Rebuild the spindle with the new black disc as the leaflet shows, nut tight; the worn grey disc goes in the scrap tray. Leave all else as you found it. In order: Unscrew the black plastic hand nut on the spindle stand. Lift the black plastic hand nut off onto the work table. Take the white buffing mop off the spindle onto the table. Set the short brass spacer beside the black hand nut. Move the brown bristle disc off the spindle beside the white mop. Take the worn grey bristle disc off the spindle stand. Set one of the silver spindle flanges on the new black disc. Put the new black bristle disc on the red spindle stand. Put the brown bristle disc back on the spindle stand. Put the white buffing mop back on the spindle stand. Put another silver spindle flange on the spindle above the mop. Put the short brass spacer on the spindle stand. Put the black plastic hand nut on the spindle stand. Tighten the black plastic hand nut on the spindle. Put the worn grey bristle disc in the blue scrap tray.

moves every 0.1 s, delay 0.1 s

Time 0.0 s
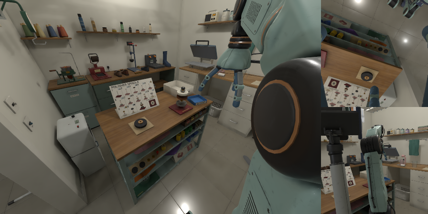C533 R561541344500600500415500447142t500418647i571541647m429541647e539512266

hold
B500499500
B502497500
B503495501
B505492502
B507489502
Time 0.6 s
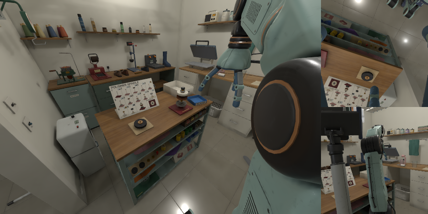C532 R561541344500600501415500447142t500418647i571541647m429541647e539512266

B508486502
B509483502
B511480503
B513478504
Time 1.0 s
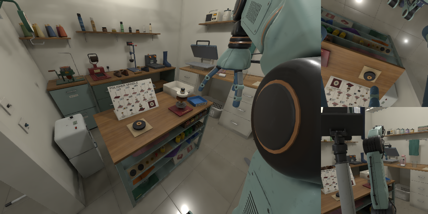C532 R561541344500600501415500447142t500418647i571541647m429541647e539512267

B514476504
B515474504
B516472504
B517471504
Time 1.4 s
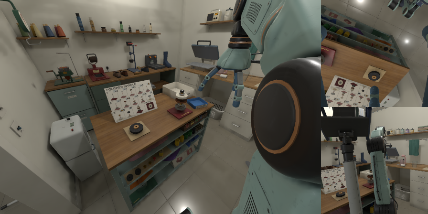C532 R561541344500600501415500447142t500418647i571541647m429541647e539512267

B519469505
B520467506
B520465506
B521464505
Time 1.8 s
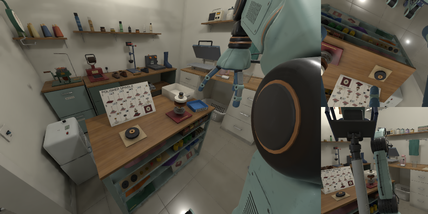C533 R561541344500600501415500447142t500418647i571541647m429541647e539512266

B522462505
B522461506
B522461506
B523461506
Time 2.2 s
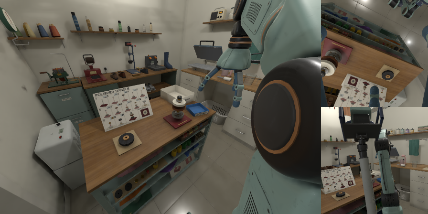C533 R561541344500600500415500447142t500418647i571541647m429541647e539512266

B523461506
B523461507
B523461506
B523460506
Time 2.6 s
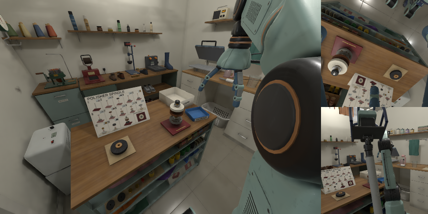C533 R561541344500600500415500447142t500418647i571541647m429541647e539512266

B523461506
B523462506
B522463506
B521464506
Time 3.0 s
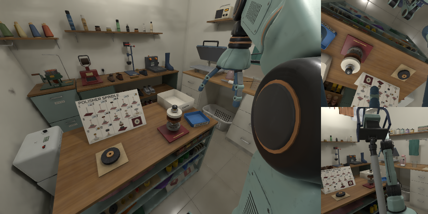C533 R561541344500600500415500447142t500418647i571541647m429541647e539512266

B520465506
B519466505
B519467505
B517470505
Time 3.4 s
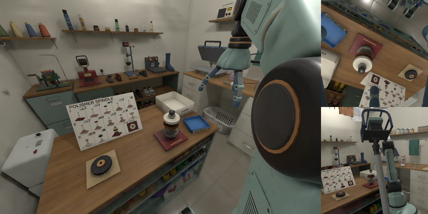C533 R561541344500600500415500447142t500418647i571541647m429541647e539512266

B516472504
B515474504
B514476504
B513478504
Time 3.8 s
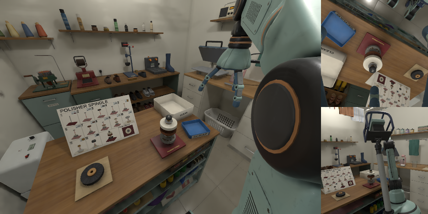C533 R561541344500600500415500447142t500418647i571541647m429541647e539512266

B511481503
B510483502
B508486502
B507489502
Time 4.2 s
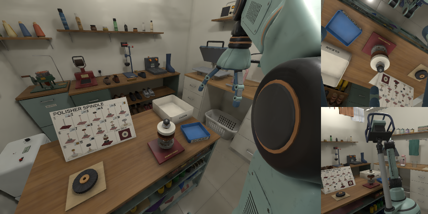C533 R561541344500600500415500447142t500418647i571541647m429541647e539512266

B505491501
B503494501
hold
hold
